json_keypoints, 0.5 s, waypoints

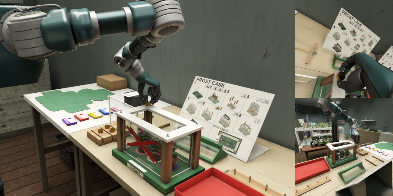R 536 -36 216, 1 0 -100, 95 -30 1, 23, tips 15 26 125, 24 63 125, 6 63 125, -10 43 55, -22 42 51. Base. Camera -129 -849 565, 60 74 -30, 78 -63 1
{"arm": {"points": [535.3, -35.9, 335.9, 515.9, -29.4, 215.7, 556.5, -42.1, 216.0], "thumb": [14.6, 25.6, 124.8], "index": [24.0, 63.5, 125.2], "middle": [5.9, 62.9, 125.2], "ring": [-9.9, 42.9, 55.5], "little": [-22.0, 42.2, 50.6]}, "base": [0.0, 0.0, 0.000]}

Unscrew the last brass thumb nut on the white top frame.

{"arm": {"points": [535.7, -36.6, 335.5, 533.2, -10.9, 215.5, 539.0, -62.3, 215.5], "thumb": [15.0, 23.5, 123.8], "index": [24.0, 70.1, 125.8], "middle": [5.9, 69.7, 125.1], "ring": [-9.8, 40.8, 62.2], "little": [-20.8, 39.0, 56.9]}, "base": [0.0, -0.1, 0.000]}
